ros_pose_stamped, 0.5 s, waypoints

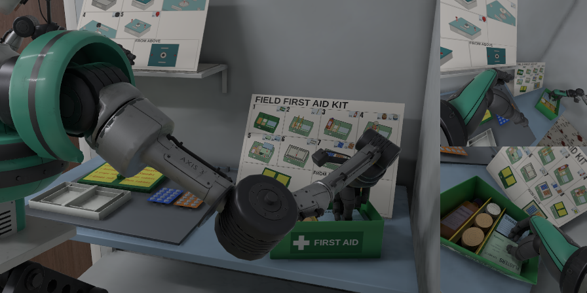R 452 -537 62, -2 3 -100, 91 41 0, 14, tips 15 33 124, 23 62 125, 6 62 124, -10 40 66, -22 39 59. L 438 34 386, -11 -83 -55, -98 17 -7, 96, tips 15 12 123, 21 -106 124, 4 -106 125, -13 -107 122, -28 -104 102. Base. Camera -470 -656 507, 87 39 -29, 41 -91 -1
right_pose: {position: {x: 0.4520, y: -0.5374, z: 0.0619}, orientation: {x: -0.543, y: -0.839, z: -0.008, w: 0.017}}
right_gripper: {position: 0.0138}
right_thumb: {thumb_x: 0.0151, thumb_y: 0.0330, thumb_z: 0.1239}
right_index: {index_x: 0.0233, index_y: 0.0620, index_z: 0.1249}
right_middle: {middle_x: 0.0061, middle_y: 0.0616, middle_z: 0.1245}
right_ring: {ring_x: -0.0100, ring_y: 0.0402, ring_z: 0.0657}
right_little: {little_x: -0.0217, little_y: 0.0394, little_z: 0.0592}
left_pose: {position: {x: 0.4385, y: 0.0343, z: 0.3863}, orientation: {x: 0.554, y: -0.684, z: 0.328, w: 0.342}}
left_gripper: {position: 0.0960}
left_thumb: {thumb_x: 0.0150, thumb_y: 0.0120, thumb_z: 0.1231}
left_index: {index_x: 0.0211, index_y: -0.1056, index_z: 0.1242}
left_middle: {middle_x: 0.0040, middle_y: -0.1062, middle_z: 0.1253}
left_ring: {ring_x: -0.0126, ring_y: -0.1069, ring_z: 0.1215}
left_little: {little_x: -0.0281, little_y: -0.1044, little_z: 0.1022}
base: {forward: 0.0000, left: 0.0000, turn_left: 0.000}

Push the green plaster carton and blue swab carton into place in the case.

right_pose: {position: {x: 0.4550, y: -0.5360, z: 0.0608}, orientation: {x: -0.543, y: -0.839, z: -0.009, w: 0.017}}
right_gripper: {position: 0.0152}
right_thumb: {thumb_x: 0.0150, thumb_y: 0.0320, thumb_z: 0.1239}
right_index: {index_x: 0.0234, index_y: 0.0622, index_z: 0.1249}
right_middle: {middle_x: 0.0062, middle_y: 0.0625, middle_z: 0.1249}
right_ring: {ring_x: -0.0100, ring_y: 0.0405, ring_z: 0.0656}
right_little: {little_x: -0.0214, little_y: 0.0395, little_z: 0.0593}
left_pose: {position: {x: 0.4385, y: 0.0343, z: 0.3862}, orientation: {x: 0.554, y: -0.684, z: 0.328, w: 0.343}}
base: {forward: -0.0001, left: 0.0001, turn_left: 0.000}
